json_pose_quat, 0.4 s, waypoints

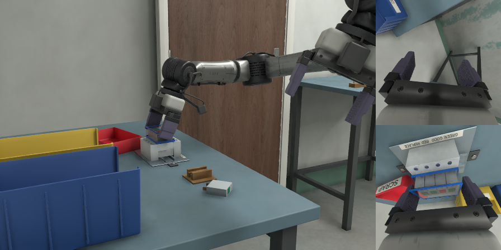R 563 -492 77, 38 0 -92, 0 100 0, 94. L 503 57 242, 39 -15 -91, -74 53 -41, 94. Base. Camera 959 516 360, -42 -87 -24, -90 44 -1
{"right": {"position": [0.563, -0.492, 0.077], "rotation": [0.194, -0.001, 0.981, 0.000], "gripper": 0.094}, "left": {"position": [0.503, 0.057, 0.242], "rotation": [0.142, -0.456, 0.863, -0.163], "gripper": 0.094}, "base": [0.000, 0.000, 0.000]}

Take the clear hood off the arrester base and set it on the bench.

{"right": {"position": [0.563, -0.492, 0.074], "gripper": 0.054}}
